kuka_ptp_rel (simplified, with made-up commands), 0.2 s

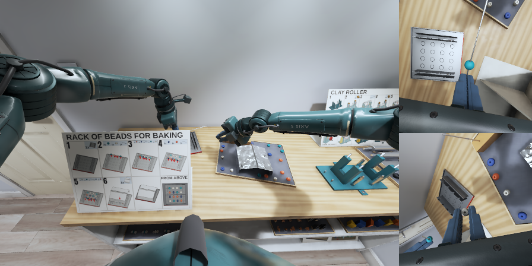R joints 92 41 -114 93 -94 26 90, 578 -116 139, 44 50 -75, -42 -62 -66, 13. L joints 104 13 -126 62 -51 60 -51, 585 72 168, 2 -22 -98, -100 -8 -1, 0. Torso joints 486. Base. Camera 114 -3 572, 76 -3 -65, -4 -100 0

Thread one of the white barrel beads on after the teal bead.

R: PTP_REL {A1 -4.56, A2 2.93, A3 6.19, A4 -0.33, A5 11.94, A6 -2.87, A7 -16.11}
R: GRIP(10.1)
L: PTP_REL {A1 -0.03, A2 -0.01, A3 0.01, A4 -0.07, A5 0.01, A6 0.03, A7 -0.04}
L: GRIP(0.0)
